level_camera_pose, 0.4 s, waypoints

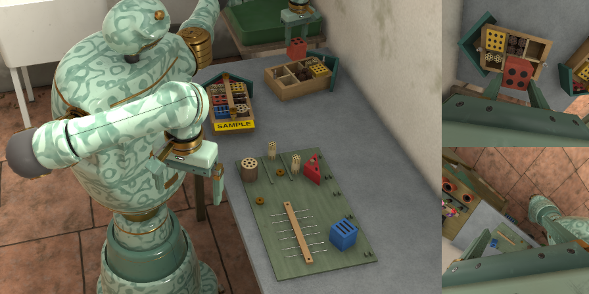R -78 806 773, 0 100 0, -94 0 35, 110. L 244 1085 1766, -1 100 0, -92 -1 -40, 51. Base. Camera 1262, -1 67 74, 100 2 0
R481701443500600500406500535110 L561771692499600500408499460051 B500500500

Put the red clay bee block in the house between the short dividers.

R481702443500600501406499535110 L562780696500600501408500460045
